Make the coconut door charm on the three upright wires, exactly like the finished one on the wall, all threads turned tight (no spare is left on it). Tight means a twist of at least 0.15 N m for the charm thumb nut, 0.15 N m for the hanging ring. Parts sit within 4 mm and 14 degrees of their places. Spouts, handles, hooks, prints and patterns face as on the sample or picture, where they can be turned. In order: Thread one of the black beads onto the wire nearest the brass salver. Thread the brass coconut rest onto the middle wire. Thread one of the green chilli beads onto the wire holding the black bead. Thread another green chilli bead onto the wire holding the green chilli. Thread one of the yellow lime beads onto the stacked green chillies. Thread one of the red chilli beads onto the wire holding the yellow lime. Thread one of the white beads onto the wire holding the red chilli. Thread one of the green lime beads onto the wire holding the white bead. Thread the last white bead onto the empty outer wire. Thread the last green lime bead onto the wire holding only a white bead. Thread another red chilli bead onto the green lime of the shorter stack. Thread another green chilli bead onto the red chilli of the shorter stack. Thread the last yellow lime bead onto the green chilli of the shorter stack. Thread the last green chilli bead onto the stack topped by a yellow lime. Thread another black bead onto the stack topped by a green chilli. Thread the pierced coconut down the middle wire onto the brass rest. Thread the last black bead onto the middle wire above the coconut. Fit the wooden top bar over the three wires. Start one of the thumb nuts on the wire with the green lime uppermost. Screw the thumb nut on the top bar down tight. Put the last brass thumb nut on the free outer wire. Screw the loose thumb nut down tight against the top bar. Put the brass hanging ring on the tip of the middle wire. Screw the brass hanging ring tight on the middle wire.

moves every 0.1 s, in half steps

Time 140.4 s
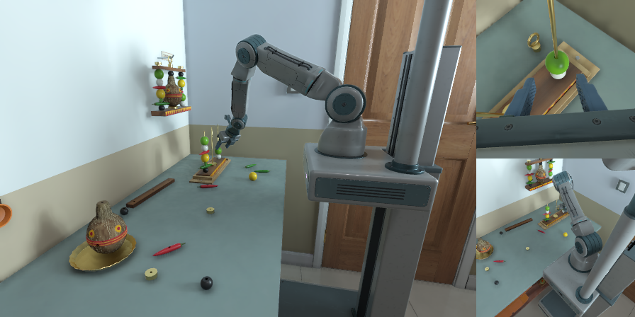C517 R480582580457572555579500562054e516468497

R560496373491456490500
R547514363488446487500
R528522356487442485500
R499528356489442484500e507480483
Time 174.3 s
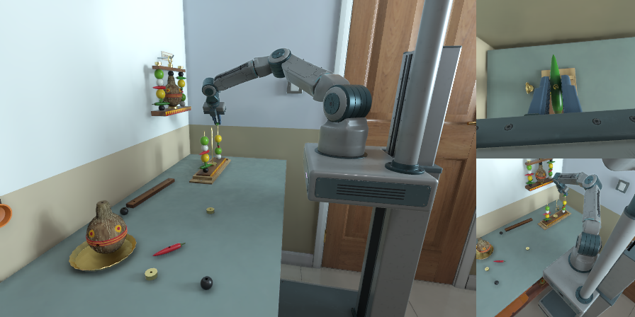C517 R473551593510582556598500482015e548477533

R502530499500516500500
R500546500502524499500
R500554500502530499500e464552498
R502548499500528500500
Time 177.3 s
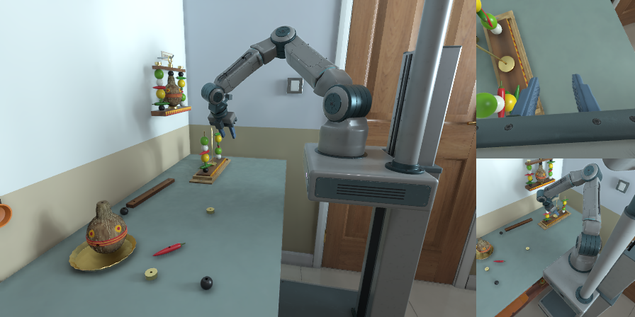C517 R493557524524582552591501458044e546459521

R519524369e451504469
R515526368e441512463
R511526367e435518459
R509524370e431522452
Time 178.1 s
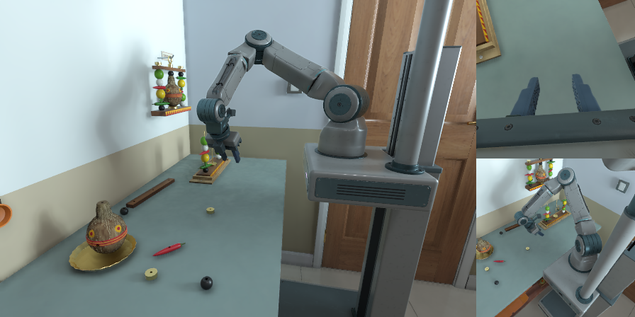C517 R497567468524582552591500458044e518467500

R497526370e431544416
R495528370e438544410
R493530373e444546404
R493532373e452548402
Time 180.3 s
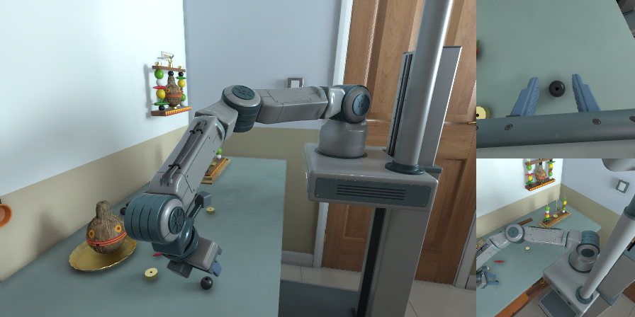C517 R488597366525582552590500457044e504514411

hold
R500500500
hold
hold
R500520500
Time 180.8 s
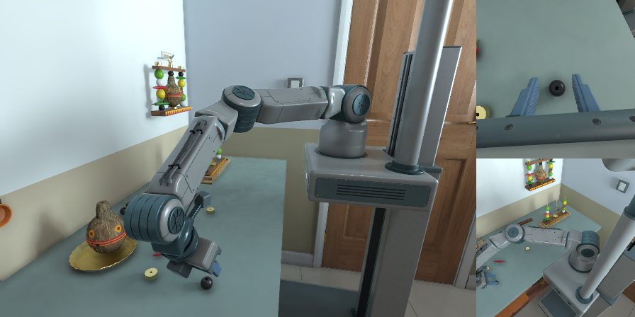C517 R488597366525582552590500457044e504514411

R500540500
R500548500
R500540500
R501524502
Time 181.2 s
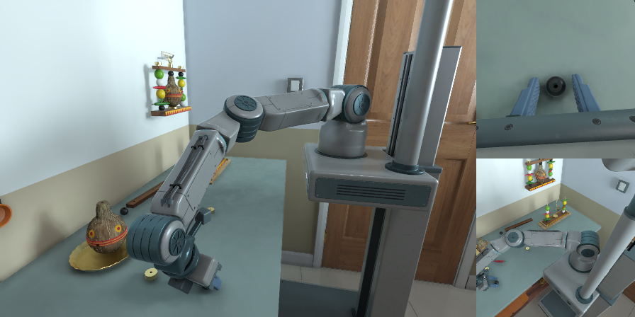C517 R488606366525582552590500457044e505520409

hold
hold
R500500500
R500500500500500500474
hold
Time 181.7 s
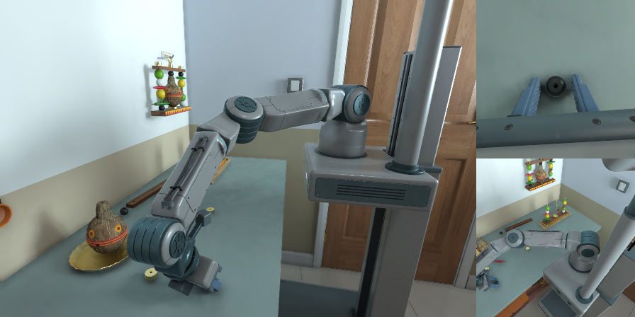C517 R488607366525582552590500457042e505521409

hold
hold
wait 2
R500474500e495486510
R498448509e486466523
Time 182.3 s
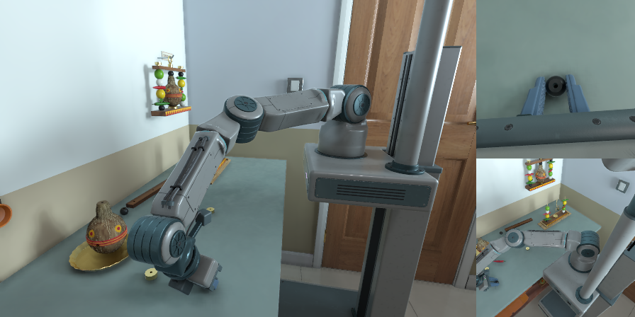C517 R488605366525582552590500457027e505520409

R496430541e469440557
R494424579e460424591
R494426606e462418610
R494432619e471424619
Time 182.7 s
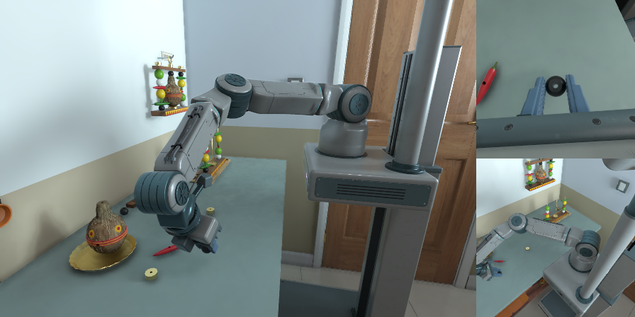C517 R487590381524582552591500458027e498505426

R493436623e482428622
R492438626e494430619
R492438626e505428615
R492438626e515430612
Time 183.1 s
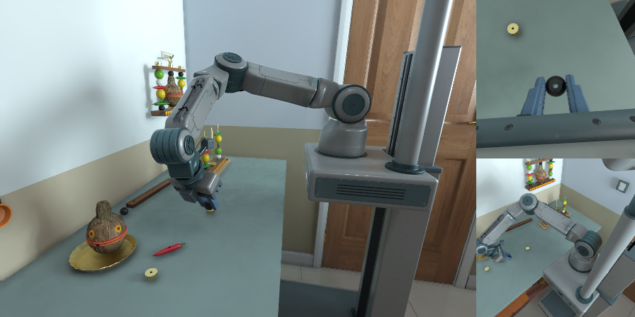C517 R485578404524582552591500458027e496489452

R492442628e524436610
R493446629e532440607
R493450629e539444603
R493452629e546446597
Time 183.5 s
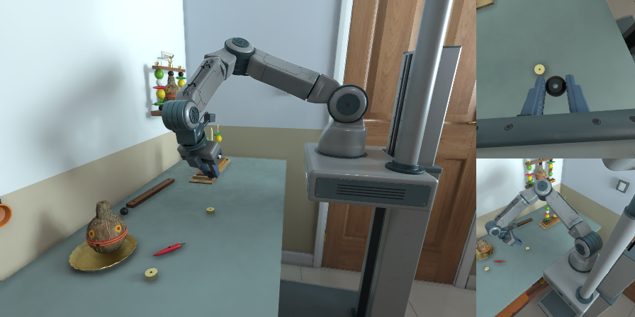C517 R484566431524582552591500458027e503476475

R491456630e553452593
R491458630e557456587
R491462632e560460582
R491464632e562464575
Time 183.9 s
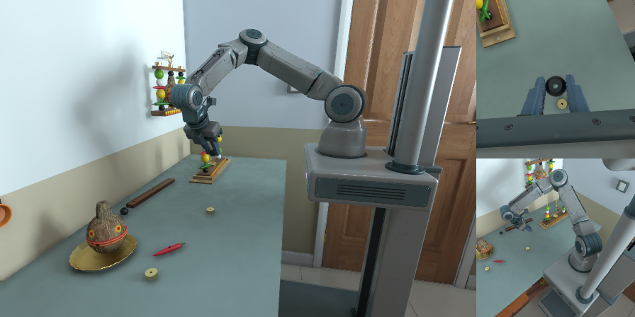C517 R482555462524582552590500457027e515466494

R490468634e562472569
R490472634e563476563
R492474634e561480557
R492476634e557486552
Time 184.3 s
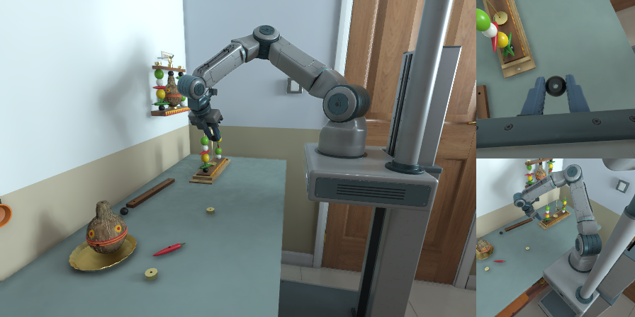C517 R480549491525582552590500457027e529461508

R491478636e554492547
R491480636e550496541
R491480636e545500539
R490482634e538506535
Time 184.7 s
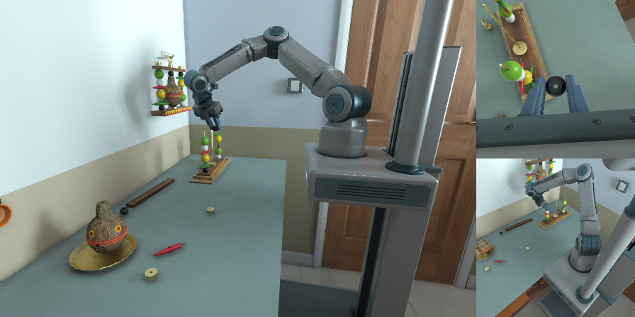C517 R478545521525582552590500457027e539460517

R490486634e531512533
R491488636e524518532
R491492636e517524530
R491496636e511532528
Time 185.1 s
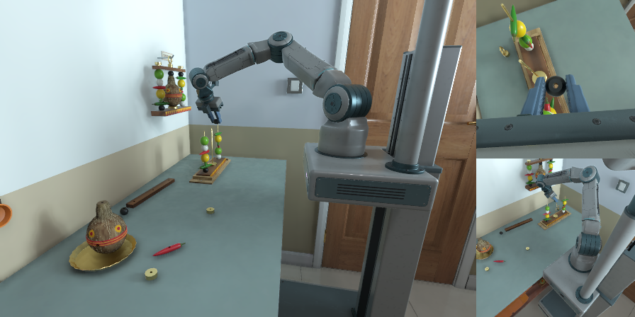C517 R477542546525582551590499457027e545464524

R491502636e502540527
R488508635e493548525
R489514633e483554522
R490516622e477558515
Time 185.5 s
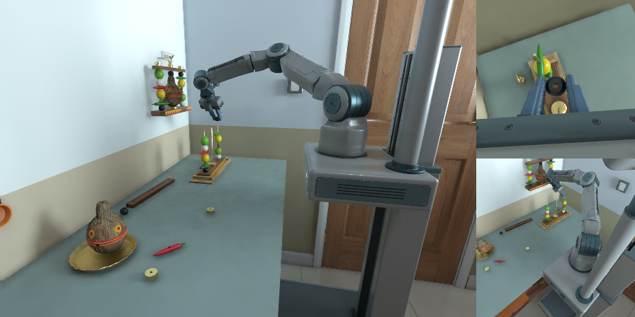C517 R475543576525582551590499457027e544474530

R491520588e478552511
R492524550
R494516521
hold
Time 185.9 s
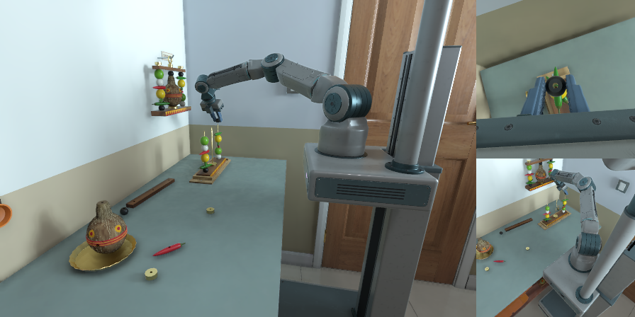C517 R474547593525582552590499457027e540482531

hold
hold
R499502498
hold
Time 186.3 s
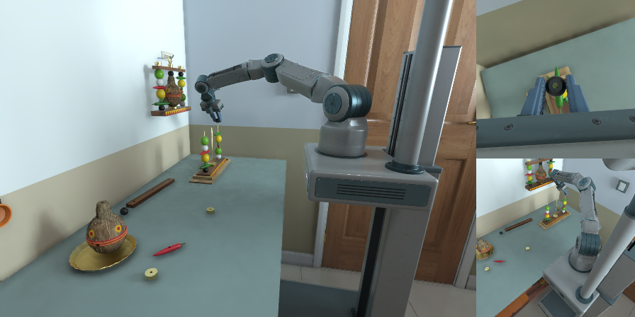C517 R474547593525582552590500457027e540482531

R500502500
R500506500
R499510498
R499512498
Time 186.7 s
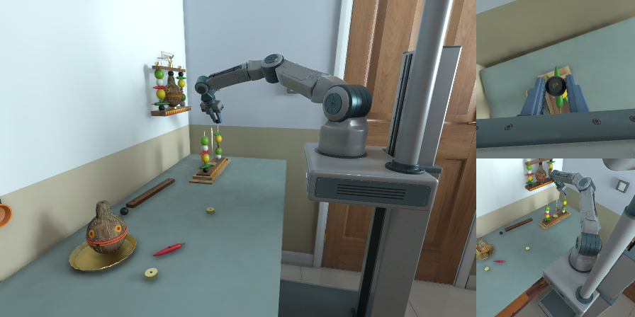C517 R474549593525582552590500457027e540483531

R500512500
R500510500
hold
hold
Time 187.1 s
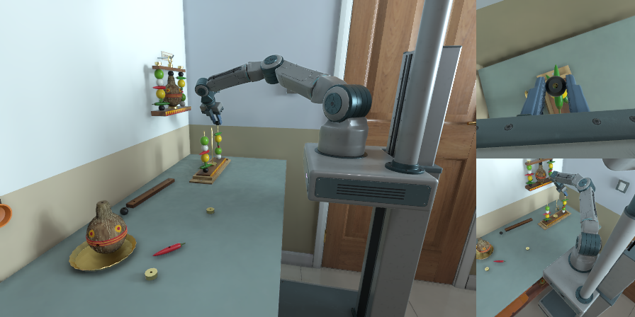C517 R474551593525582552590500457027e540484532

hold
R500520500
R500538500
R500548500
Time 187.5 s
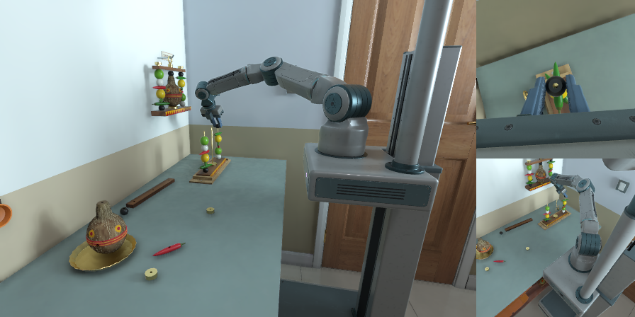C517 R474556593525582552590500457027e539486532

R500542500
R500524500
R500508500
hold
hold
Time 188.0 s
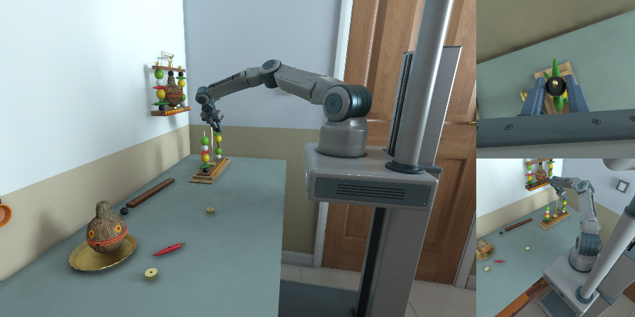C517 R474561593525582552590500457027e539488532

R500500500500500500515
hold
hold
hold
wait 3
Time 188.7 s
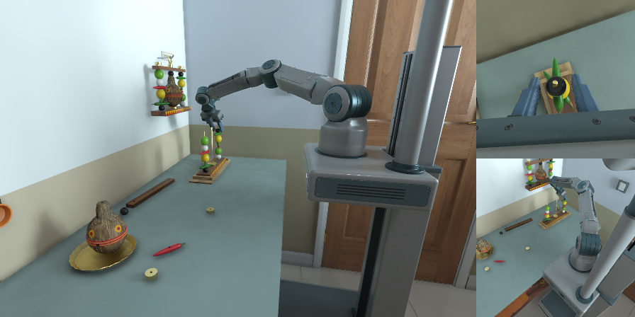C517 R474561593525582552590500457042e539488532

R500474500500500500507
R499446496e508478498
R494426481499500502500
R489426457496500501500
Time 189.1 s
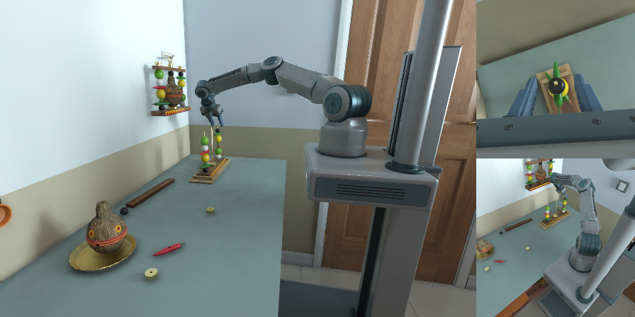C517 R473553592525582552590500457049e540483532

R477450417492498502500
R466482381491498505500e499464482
R462498365489498505500e492474481
R461500363489498503500e483480478
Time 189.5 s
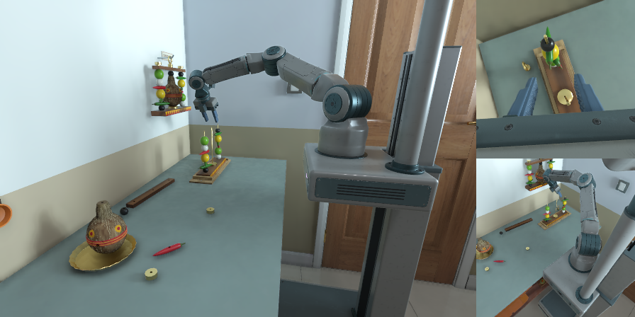C517 R467545569521586547591501459049e540475528

R461500363489498503500e478484475
R463502363489498503500e476488474
R463502363487498506500e473490473
R461500363487498506500e466494469
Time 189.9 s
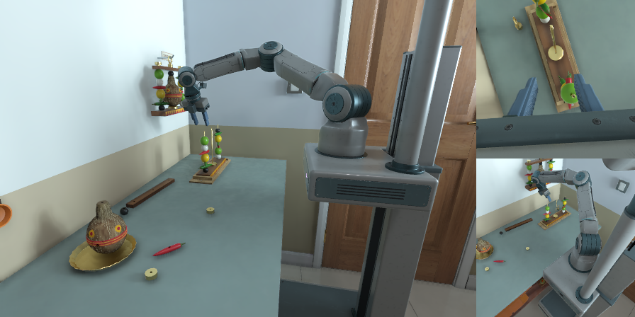C517 R459545540517590540592500460049e534472522

R461500363489498503500e462498465
R461502363489498503500e459502462
R462504365489498503500e459506460
R464506365487498506500e456508457
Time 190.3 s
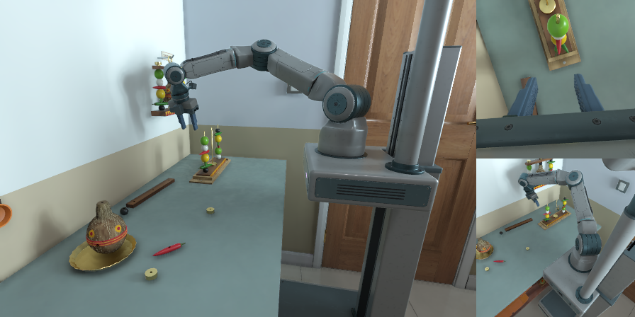C517 R450545510514593533592500462049e526472514

R461510363487496506500e453512454
R461512363489496503500e452518450
R462514365489498503500e450522446
R462518365489498505500e451524442
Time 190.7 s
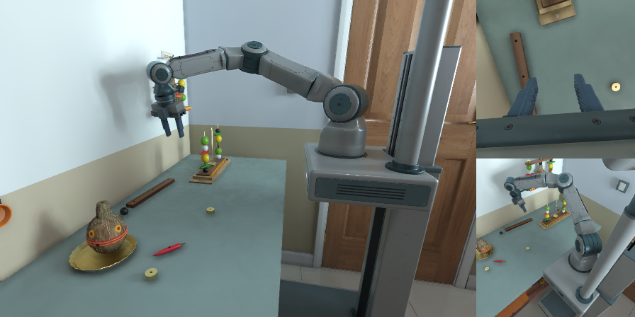C517 R442547481510596525593500464049e515475503

R462522365489496505500e452528437
R462524365487496504500e452530431
R462528367487498504500e455534426
R464530367489498505500e458538421
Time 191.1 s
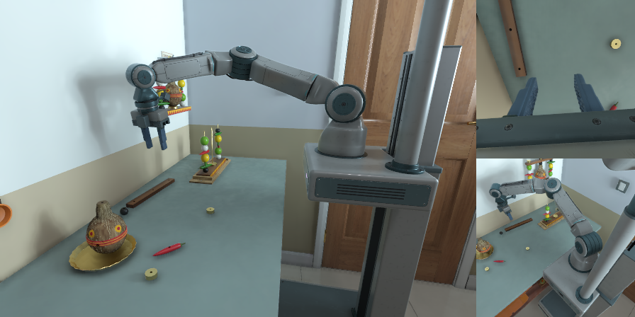C517 R435552456507598518594500466049e504482488

R464532367489498505500e460542416
R463536369489498503500e464548408
R464538371487496504500e467552403
R463540369487496506500e475552395
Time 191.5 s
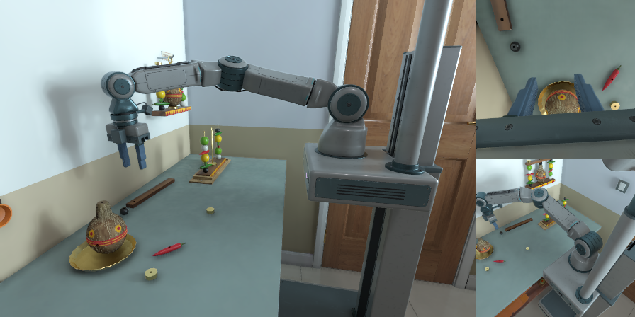C517 R427559427504599510594499467049e496492468

R464538373489498505500e485554386
R466536381491498505500
R474528407493498504500
R482518439495498504500
